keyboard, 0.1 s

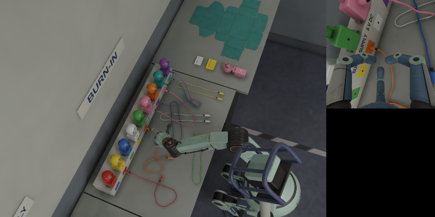R -117 1788 794, -41 65 64, 55 74 -39, 23, tips 0 -19 133, 17 10 132, -17 10 133. Base. Camera 1868, -4 88 47, 100 4 0

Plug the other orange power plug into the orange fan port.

> d3 r2 s6 k1 e3 j1 x1
